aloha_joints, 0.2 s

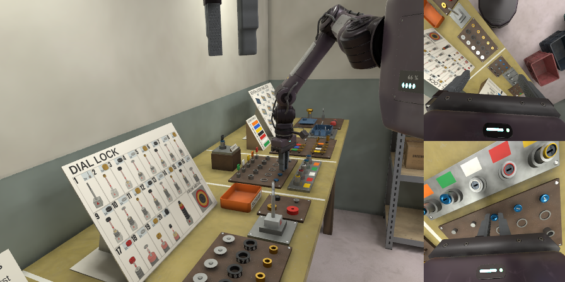R joints 59 122 -117 100 -34 8 129, 71 -612 20, 0 0 -100, 88 48 0, 17. L joints 147 -10 -135 63 -77 73 147, 512 -6 476, 0 0 -100, 0 100 0, 110. Torso joints 797. Base. Camera 674 413 471, -28 -92 -27, -95 31 -6
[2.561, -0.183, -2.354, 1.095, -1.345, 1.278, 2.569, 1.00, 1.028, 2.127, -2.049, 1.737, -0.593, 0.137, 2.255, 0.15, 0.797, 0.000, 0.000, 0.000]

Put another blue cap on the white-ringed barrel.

[2.561, -0.180, -2.351, 1.099, -1.345, 1.275, 2.570, 1.00, 0.992, 2.201, -1.969, 1.799, -0.645, 0.146, 2.244, 0.00, 0.797, 0.000, 0.000, 0.000]
